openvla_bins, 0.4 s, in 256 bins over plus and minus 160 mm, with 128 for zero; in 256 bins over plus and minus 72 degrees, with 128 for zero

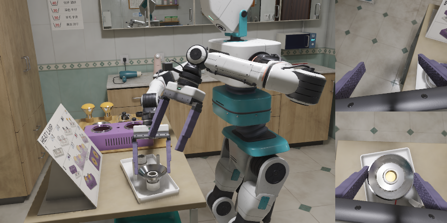R -55 216 1155, 4 98 -18, -100 4 0, 106. L -6 82 922, -37 93 -1, -58 -22 78, 128. Base. Camera 625, -4 -95 -30

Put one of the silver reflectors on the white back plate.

129 141 132 128 128 128 203 128 128 128 128 128 128 255 128 128 128
